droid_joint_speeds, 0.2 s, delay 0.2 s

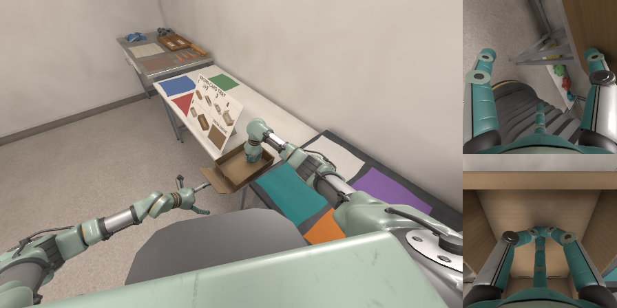R joints 46 21 -48 66 80 -110 -113, 560 -204 817, 1 -1 -100, -100 3 -1, 0, tips 0 -4 146, 4 4 146, -5 4 146. L joints 32 43 -77 107 -153 37 -2, 411 67 803, 34 -62 -71, 34 -62 71, 142, tips 0 82 147, 71 -41 147, -71 -41 147. Torso joints 472. Base. Head -10 52. Camera 95 -12 1501, 61 -11 -79, -17 -98 0

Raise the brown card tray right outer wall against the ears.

[0.00, 0.00, 0.00, 0.00, 0.00, 0.00, 0.00, 0.71, 0.000, 0.000, 0.000, 0.000, 0.000, 0.000, 0.000, 0.000, 0.000, 0.04, -0.02, 0.01, 0.03, -0.01, 0.07, 0.00, 0.60, 0.000, -0.108, 0.005, -0.133, 0.079, -0.007, 0.132, 0.080, -0.007, 0.000, 0.000, 0.000, 0.00, 0.00, 0.00]
